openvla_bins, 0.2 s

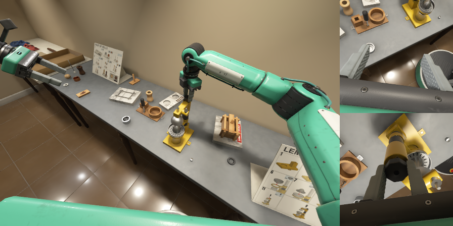R 90 -80 641, 0 70 72, 45 64 -62, 32. L -412 -138 477, 68 31 67, 34 67 -66, 80. Base. Camera 697, 0 -70 -72

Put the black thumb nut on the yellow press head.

128 128 128 129 183 187 1 128 128 128 128 128 128 186 128 128 128
